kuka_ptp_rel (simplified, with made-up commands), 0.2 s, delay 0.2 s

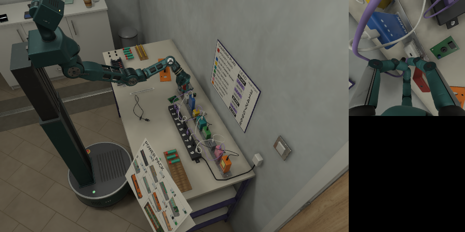R joints -5 52 53 -45 -74 -108, 726 -33 105, 28 -9 -95, -44 87 -22, 1, tips 0 -7 136, 9 5 153, -9 5 137. Torso joints 665. Base. Camera 221 -1145 1298, 22 60 -77, 94 -34 1

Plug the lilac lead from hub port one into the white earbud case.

PTP_REL {A1 0.31, A2 2.62, A3 -5.09, A4 0.87, A5 -0.10, A6 -0.35}
GRIP(0.0)
